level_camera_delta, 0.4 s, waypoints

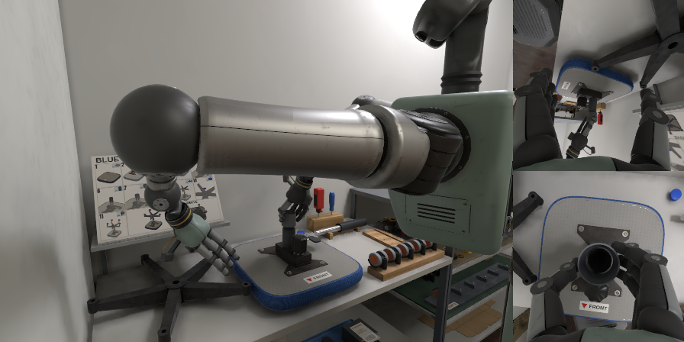R 117 346 999, -27 89 37, 79 -1 62, 50, tips 0 -34 145, 23 27 146, 0 34 147, -23 29 146. L -132 345 691, 33 84 43, -80 0 60, 126, tips 0 76 145, 23 -74 147, 0 -74 147, -23 -74 147. Base. Camera 568, 0 17 99, 100 2 0

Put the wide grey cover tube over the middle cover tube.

R500514500500500500485t500507499i500499500m500492499r500497500 B500500500
